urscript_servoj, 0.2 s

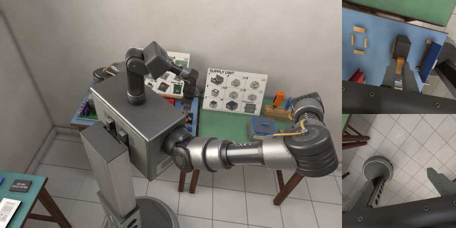R joints -15 130 15 114 -69 33 131, 400 -490 1320, 0 0 -100, 0 -100 0, 110. L joints 80 16 -109 76 -66 -4 -81, 554 163 955, 0 1 -100, -78 -62 0, 13. Torso joints 928. Base. Camera -340 -548 2129, 50 47 -73, 72 -69 4
servoj([-0.2539, 2.2700, 0.2541, 1.9852, -1.1995, 0.5830, 2.2789]) # right
rq_move(0) # right
servoj([1.3912, 0.2800, -1.9099, 1.3183, -1.1592, -0.0736, -1.4154]) # left
rq_move(224) # left
set_torso([0.928])
set_base([0.000, 0.000, 0.0000])

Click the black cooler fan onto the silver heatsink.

rq_move(255) # left
set_base([0.000, 0.000, 0.0003])
